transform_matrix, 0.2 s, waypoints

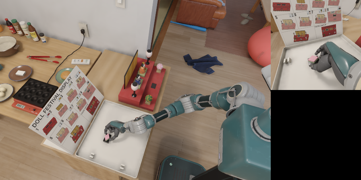R 598 8 44, 35 54 -77, 84 -55 0, 23, tips 15 21 124, 15 73 125, 6 44 74, -10 40 66, -22 39 59. Base. Camera 379 319 1004, 15 -57 -81, -95 -31 5
matrix: 0.420 0.835 0.354 0.598 0.641 -0.550 0.535 0.008 0.642 0.003 -0.767 0.044; gripper: 0.023; thumb: 0.015 0.021 0.124; index: 0.015 0.073 0.125; middle: 0.006 0.044 0.074; ring: -0.010 0.040 0.066; little: -0.022 0.039 0.059
base: 0.000 0.000 0.000

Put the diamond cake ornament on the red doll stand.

matrix: 0.419 0.835 0.355 0.601 0.642 -0.550 0.534 0.013 0.641 0.004 -0.767 0.037; gripper: 0.020; index: 0.015 0.072 0.125; middle: 0.006 0.043 0.074; ring: -0.010 0.041 0.066; little: -0.021 0.039 0.059
